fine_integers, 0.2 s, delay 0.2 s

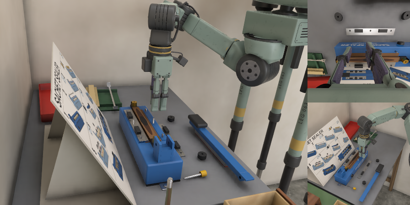R 587 -43 868, -1 1 -100, 20 98 0, 38. Base. Camera 986 619 1201, -47 -79 -40, -87 48 7
58711,-4311,86839,-3079,-31204,-78,3807,0,0,0

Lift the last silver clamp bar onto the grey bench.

66601,-5869,87586,-3080,-31212,-45,3807,3,-1,0
